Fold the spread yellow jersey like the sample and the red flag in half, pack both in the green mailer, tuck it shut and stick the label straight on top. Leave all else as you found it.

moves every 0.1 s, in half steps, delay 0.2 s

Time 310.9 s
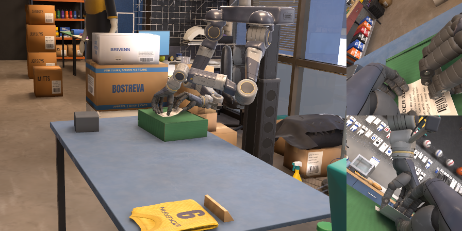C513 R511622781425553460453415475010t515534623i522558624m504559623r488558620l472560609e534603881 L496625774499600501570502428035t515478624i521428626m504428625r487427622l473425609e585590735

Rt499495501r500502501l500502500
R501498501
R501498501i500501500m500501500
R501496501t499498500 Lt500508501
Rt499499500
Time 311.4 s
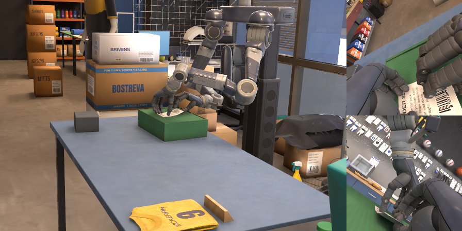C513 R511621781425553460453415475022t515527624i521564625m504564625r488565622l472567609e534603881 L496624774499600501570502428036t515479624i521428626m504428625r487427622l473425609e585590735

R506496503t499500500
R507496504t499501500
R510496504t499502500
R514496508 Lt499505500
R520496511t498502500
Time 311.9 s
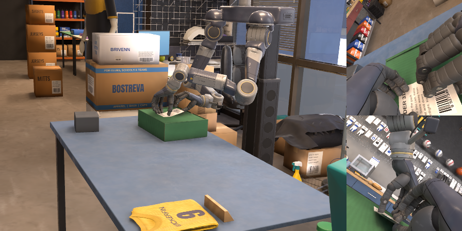C513 R511621782425553460453415475023t515526625i521564625m504564625r488565622l472567609e533603881 L496624774499600501570502428038t516480625i521428626m504428625r487427622l473425609e585590735

R521496513 Lt497503500
R524496513 Lt496501500
R524496513 Lt496499500
R524494513t501501499
R524492513 Lt496497500
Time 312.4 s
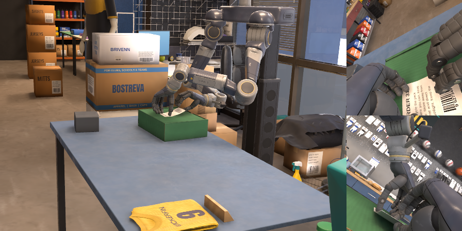C513 R517620784425553460453415475021t514529625i521564625m504564625r488565622l472567609e533603882 L496625774499600501570501429041t517484625i521428626m504428625r487427622l473425609e586590735

R521490513t501500500
R520490511 Lt496496500
R514490508 Lt496495500
R511492506 Lt495495500
R507494504 Lt495494499
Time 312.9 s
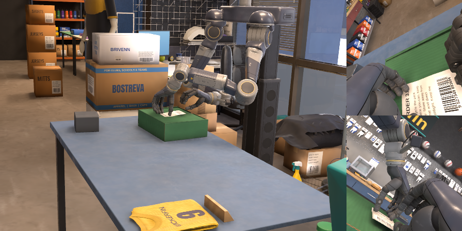C513 R522618787425553460453415475020t515529624i521564625m504564625r488565622l472567609e533603882 L496625774500600501570501429040t516483625i521428626m504428625r487427622l473425609e586590735

Lt495494499
Lt496494499
Lt497495499
Rt500499500i500501500m500501500r500501500l500501500
R497496506t500491500i500509500m500510500r500510500l500510500 Lt498495499
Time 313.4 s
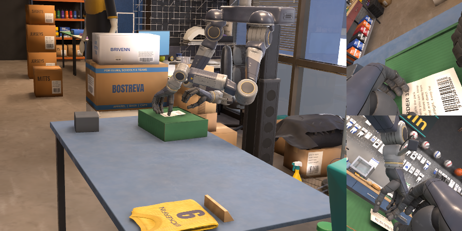C513 R524616788425553460453415475020t515529625i521564625m504564625r488565622l472567609e533603881 L496624773500600501570501429037t514480625i521428626m504428625r487427622l473425609e585590735

R492492511501502496500t500482500i500518500m500516500r500514500l499517500 L500502503
R485484518503506491500t500476500i500524501m500521501r500520500l500520500 L500498503t500497500i500499500
R479478527504508490500t500473499i500526500m500524500r500525500l499523495 L501492501
R472472534506508489500t500475498i500525498m500525500r500528499l501519493 L501488501t502501500
R466470540504510487500t500483498i500516498m500519499r500520499l501514493 L503486503t502503500
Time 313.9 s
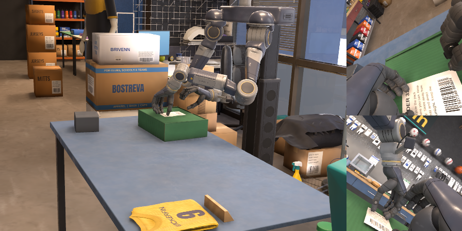C513 R521614791427557463449418475060t515509625i521585626m504583626r488582622l471587610e529601883 L496624773499600501570501428032t512475624i521428626m504428625r487427622l473425609e586590735

R463472543506512486500 L504486504t502503500
R463474540506510486500l499506497e485486530 L506490503
R462476538506510486500l499504498 L507492504
R461480540506510489500 L510494507499500499500
R459482541504508490500 L514494508
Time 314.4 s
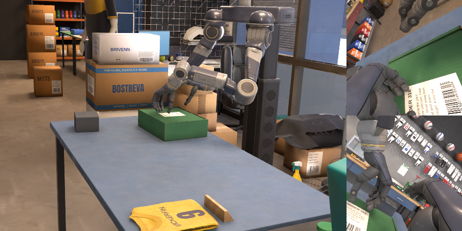C513 R512608801431567471438426476096t515488623i521606624m504606625r488606622l473602604e523597889 L496621774499600501570502428035t514478624i521427626m504428625r487427622l473425609e585590735

R458484540503506491500 L516494510
R456484538503506491500 L516496510
R456484536503508491500 L514496508499502499500
R455486537504508493500 L514498508
R454486536504506493500 L514500508
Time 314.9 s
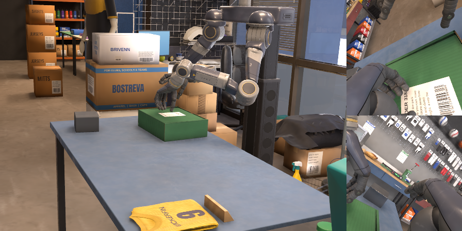C513 R499603813438576480428435478096t515488623i521606624m504606625r488607622l472604602e517589901 L500620776500600501570501428036t515478624i521427626m504428625r487427622l473425609e587591735

R454486536503506491500 L514504508
R451488536503506491500 L514506508
R449490534503506491500 L511506506
R449492534503506491500 L509506503
R452492531503506491500 L506508503
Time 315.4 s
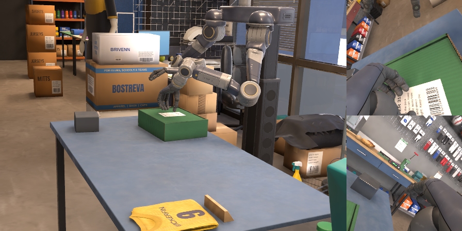C513 R486600823443581486421442480096t515488623i521606624m504606625r488607622l472604602e516581913 L504621778500600500569500428036t515478624i521427626m504428625r487427622l473425609e590593737

R456494527504506493500 L504510501
R465496521503504494500 L503508500
R476498516501504496500 L501506499
R487498510
R496498504
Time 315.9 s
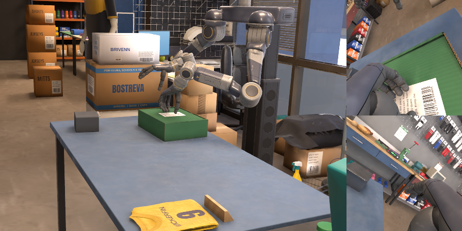C513 R473599831449586491416448483096t515488623i521606624m504606625r488607621l472604602e517577919 L504623778500600500569500428036t515478624i521427626m504428625r487427622l473425609e591594738

L501500501
hold
hold
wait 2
R504500499 L504500499
hold
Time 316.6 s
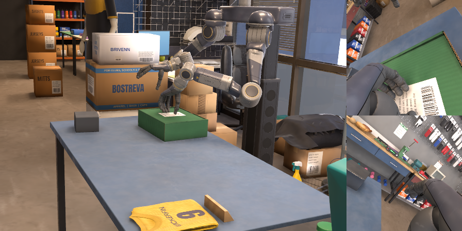C513 R472599832449586492416449483096t515488623i521606624m504606625r488607621l472604602e517577919 L504624778500600500569500428036t515478624i521427626m504428625r487427622l473425609e591594738

hold
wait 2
L501504499
hold
L501502501
L501502501
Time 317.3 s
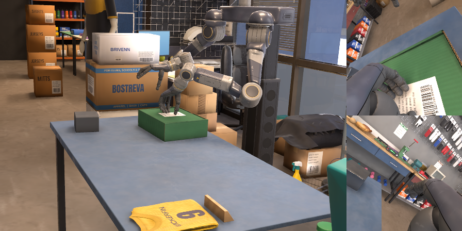C513 R472599832449586492416449483096t515488623i521606624m504606625r488607621l472604602e517577919 L504625778500600500569500428036t515478624i521427626m504428625r487427622l473425609e592594738

L503504500
L503506500
hold
L503506500
L503508500
Lt501501501i501500500m500499501
hold
L503506500
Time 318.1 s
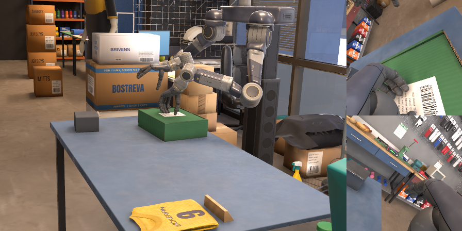C513 R472599832449586492416449483096t515488623i521606624m504606625r488607621l472604602e517577919 L504625778500600501569501428035t515478624i521428625m504428625r487427622l473425609e592594739

hold
Lt501501500i499500500m500498501
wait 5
Lt501502500m501497501
hold
hold
Lm500497501
Li501500500
hold
hold
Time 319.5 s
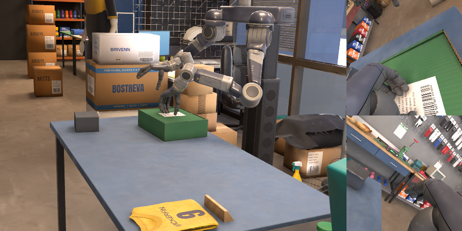C513 R472599832449586492416449483096t515488623i521606624m504606625r488607621l472604602e517577919 L504625778500600500569501428036t515479624i522428625m504428625r487427622l473425609e592594739

Lm500496501
hold
Li500499500m499496501
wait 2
Li499500501
Lm500497502
Lt501501501
hold
Lt500499500i500499500
L501500499500500500500t499499500
L503498500i500499499
L503496500499498499500
L504490501m500499500
L506484503m500501499
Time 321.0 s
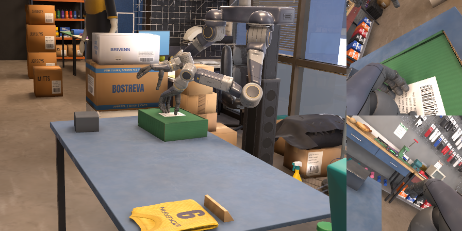C513 R472599831449586492416449483096t515488623i521606624m504606625r488607621l472604602e517577919 L504624778499600501569501428037t515479625i521427625m504426626r487427622l473425609e592594739

L509484503m500502499
L511488506m500502499
L518492510
L523494511499500499500
L523494511
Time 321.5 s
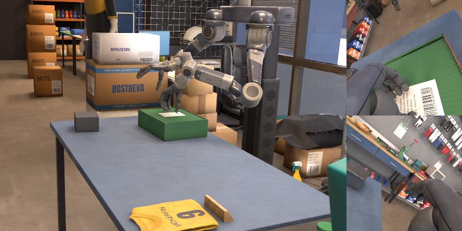C513 R472599832449586492416449483096t515488623i521606624m504606625r488607621l472604602e517577919 L506621779500600500570500428037t515479625i521427625m504427626r487427622l473425609e593595739

L523498511
L524504510
L521508510
L517510508
L510512504
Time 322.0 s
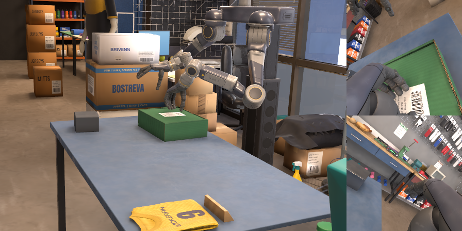C513 R472599832449586492416449483096t515488623i521606624m504606625r488607621l472604602e517577919 L512621782501600499570499429037t515479625i521427625m504427625r487427622l473425609e597597742

L504512501
L503510500
L503506500
hold
hold
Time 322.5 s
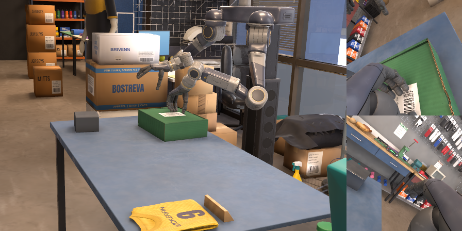C513 R472599832449586492416449483096t515488623i521606624m504606625r488607621l472604602e517577919 L514624783501600500570499429037t515479625i521427625m504427625r487427622l473425609e600598744

hold
L503500500
L503504500
hold
L501504501
hold
L501504499
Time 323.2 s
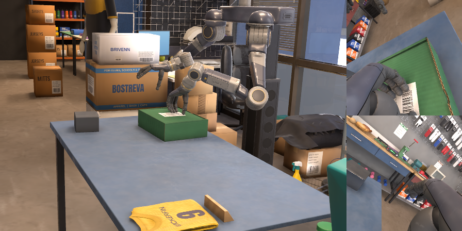C513 R472599832449586492416449483096t515488623i521606624m504606625r488607621l472604602e517577919 L514625783500600500570499429037t515479625i521427625m504428625r487427622l473425609e600599744

L501506499
Lt500499499i500501500
hold
L503508500i500501501
hold
Lm500499501
hold
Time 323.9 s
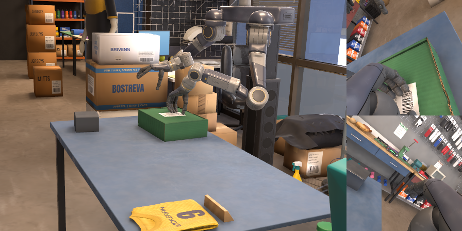C513 R472599832449586492416449483096t515488623i521606624m504606625r488607621l472604602e517577919 L514625783500600500570500429035t515478624i521428625m504428625r487427622l473425609e600599745

hold
Li501499500
hold
Lm500499501
hold
Lm500498501
hold
Li500499500
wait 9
Li500499501m500498502
hold
hold
Lm500497501
L501508499i499498500
hold
hold
hold
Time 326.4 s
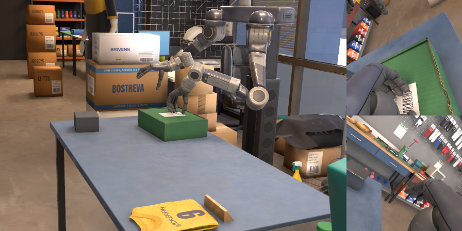C513 R472599832449586492416449483096t515488623i521606624m504606625r488607621l472604602e517577919 L514625783500600500570500428036t515478624i520427626m504428625r487427622l473425609e600599745

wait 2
Li500499500
hold
L497508497
L496508496i501499500
L494508494
L493508493m500496502
L493506493
L493508493m499495502
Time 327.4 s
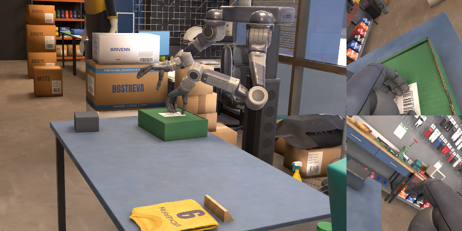C513 R473599832449586492416449484096t515488623i521606624m504606625r488607621l472604602e517577919 L513625783500600500570500428035t515478624i522428625m504429625r487427622l473425609e599599744

L493508493
Li499499500
hold
Lm499494502
hold
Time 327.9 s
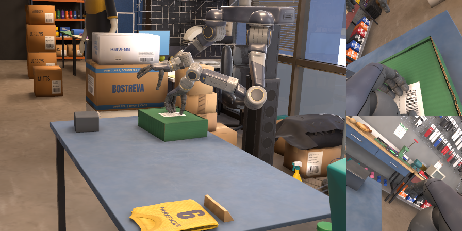C513 R472599832449586492416449484096t515488623i521606624m504606625r488607621l472604602e517577919 L511625782500600500570500428035t515478624i521427625m504428625r487427622l473425609e598598743

hold
L499508496
L496508493i500500501
L491508492
L489510489
L489510489
L489510489
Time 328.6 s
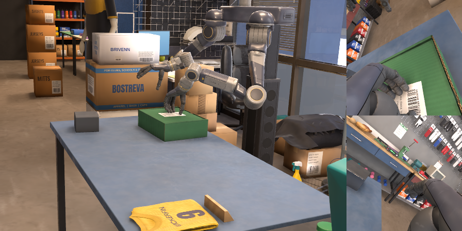C513 R473599832449586492416449484096t515488623i521606624m504606625r488607621l472604602e517577919 L510625781500600500570500428036t515478624i521428626m504427625r487427622l473425609e596597742

L489508489m500497502
L489508489
L489510492
L490508490m499497502
L489508489i499498500
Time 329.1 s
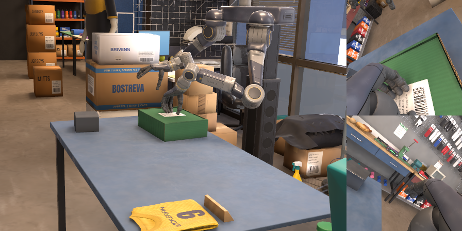C513 R472599832449586492416449483096t515488623i521606624m504606625r488607621l472604602e517577919 L507625780500600501569500428035t515478624i521428626m504427625r487427622l473425609e594596741

L487508490
L490508490
L491508492
L491508492
L491508492i501499499m499495501
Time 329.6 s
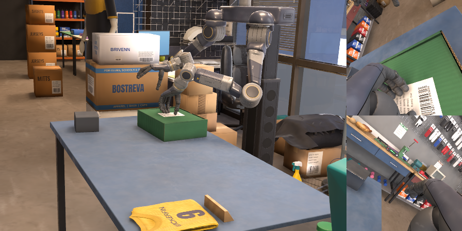C513 R472599832449586492416449483096t515488623i521606624m504606625r488607621l472604602e517577919 L504625778500600500570500428035t515478624i520428626m504428625r487427622l473425609e591594739

L490508490
L489508492
L490508493
L490508493t500501501i500501501
L489508492m500495503
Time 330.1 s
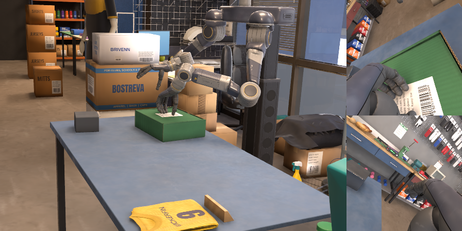C513 R472599832449586492416449483096t515488623i521606624m504606625r488607621l472604602e517577919 L501625776500600500570500428036t515478624i521427625m504428625r487427622l473425609e589593738

L489508492
L490510490m500495502
L489510489t498500500
L490510490t498499500
Lm499495502
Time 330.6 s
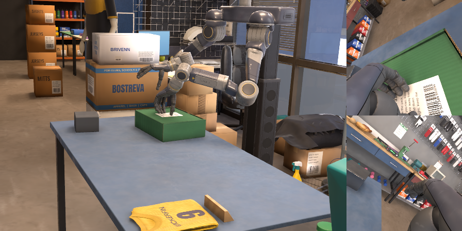C513 R473599832449586492416449484096t515488623i521606624m504606625r488607621l472604602e517577919 L498625775500600500570500428036t516479625i521428625m504428625r487427622l473425609e586592737

hold
Lt497499499
hold
hold
Lt501500500i499499500
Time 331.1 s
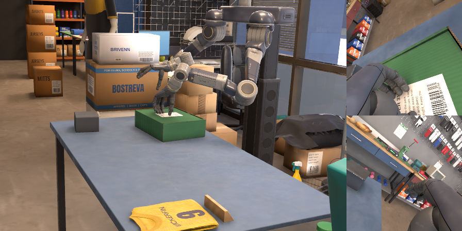C513 R472599832449586492416449484096t515488623i521606624m504606625r488607621l472604602e517577919 L497625774500600500570500428036t514478624i521428625m504427625r487427622l473425609e586592737

hold
hold
Li500499500m500497502
hold
hold
Li500499500
Lm499497502
hold
hold
Lt500501500m499498502
R501500499 Li501499500
hold
Li501500500
Li500501500
Lm500497502
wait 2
Lm500498502
L501496499499500499500
L503488497500500497500
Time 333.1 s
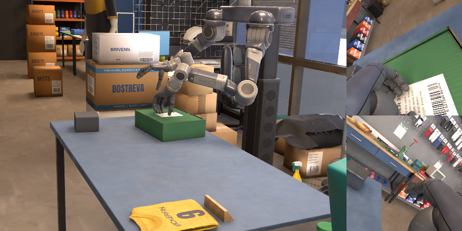C513 R472599832449586492416449484096t515488623i521606624m504606625r488607621l472604602e517577919 L497625775499600500570501428037t515479624i521428625m504427625r487427622l473425609e586592737

L501480499500498497500
L503472500m500502498
L504468501
L503468503
L501476501
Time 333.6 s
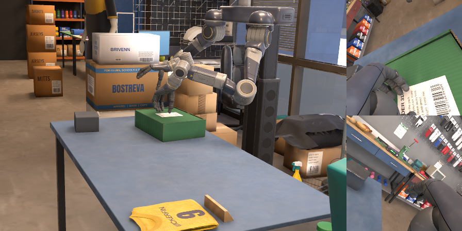C513 R472599831449586492416449483096t515488623i521606624m504606625r488607621l472604602e517577919 L497620774501600500570499429037t515479624i521428625m504427626r487427622l473425609e584590735

hold
L501498499
hold
hold
L506486494t500507500i500493500m500493500r500493500l500493500
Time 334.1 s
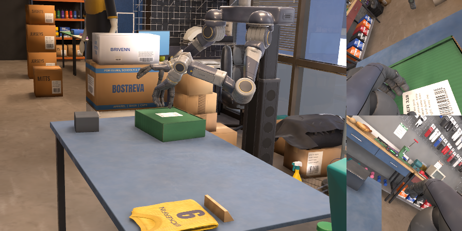C513 R472599831449586492416449483096t515488623i521606624m504606625r488607621l472604602e517577919 L497616774501600500570499429037t515479624i521428625m504428625r487427622l473425609e583589734

L510468487t500515500i500484500m500484500r500487500l500485500
L517450477t500523500i500477500m500477500r500477499l500480497
L524442467501502501500t501523500i500476499m500476500r500477500l500480494
L525448460t500519499m500481500r500483499l500486494e513480473
L527460456t500511498r500491500
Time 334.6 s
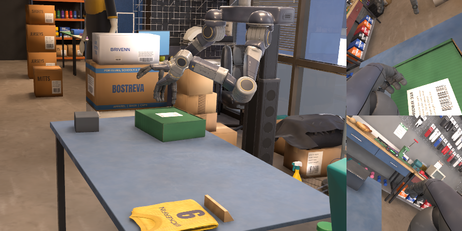C513 R472599831449586492416449483096t515488623i521606624m504606625r488607621l472604602e517577919 L500606769500600500570500428082t515501625i521404626m504405626r487405622l472404606e584586731

L529470453i500496500r500494500l500497498
L532476450i500497500r500496500
L534480449
L535482445
L536484440
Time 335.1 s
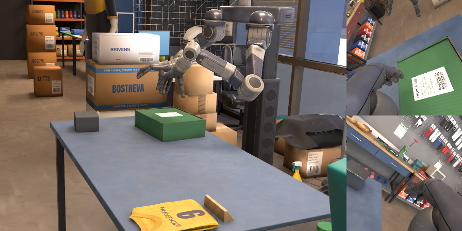C513 R472599831449586492416449483096t515488623i521606624m504606625r488607621l472604602e517577919 L508598756500600500570500428096t515512623i521394624m504394626r487393622l473399604e590584726

L538486436
L539488435e532488484
L541490430
L543492428
L542494429
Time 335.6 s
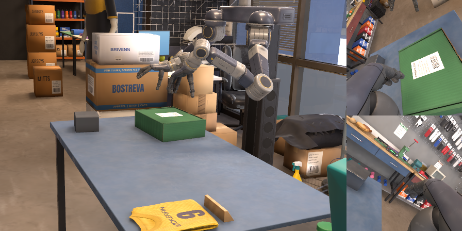C513 R472599831449586492416449483096t515488623i521606624m504606625r488607621l472604602e517577919 L518594737500600500570500428096t515512623i521396625m504394626r487393622l473399604e599582723

L534496443
L524498462
L513500482
L504500496
Ll499497498
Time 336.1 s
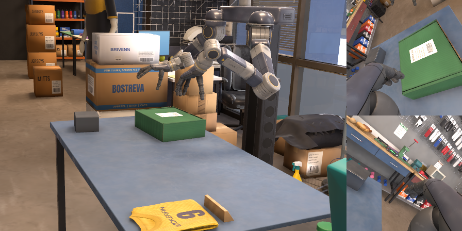C513 R472599831449586492416449483096t515488623i521606624m504606625r488607621l472604602e517577919 L526594724500600501570501428096t515512623i521396625m504394626r487393622l473399604e605580722

hold
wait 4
L501498504
hold
hold
hold
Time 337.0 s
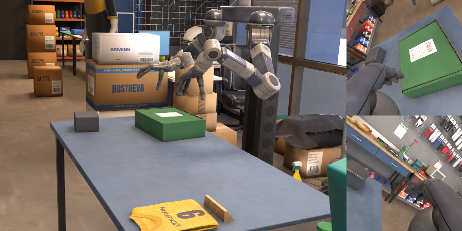C513 R472599831449586492416449483096t515488623i521606624m504606625r488607621l472604602e517577919 L526594724500600500570500428096t515512623i521396625m504394626r487393622l473399604e604580722

hold
hold
hold
hold
hold
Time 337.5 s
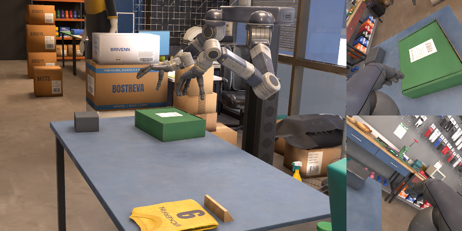C513 R472599831449586492416449483096t515488623i521606624m504606625r488607621l472604602e517577919 L526594724500600500570500428096t515512623i521396625m504394626r487393622l473399604e604580722

hold
hold
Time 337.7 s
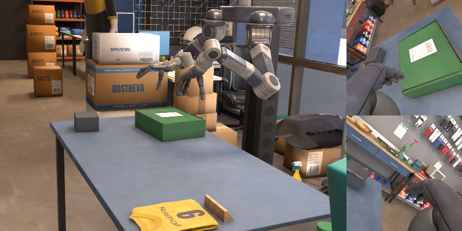C513 R472599831449586492416449483096t515488623i521606624m504606625r488607621l472604602e517577919 L526594724500600500570500428096t515512623i521396625m504394626r487393622l473399604e604580722

hold
hold
hold
hold
hold
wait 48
done
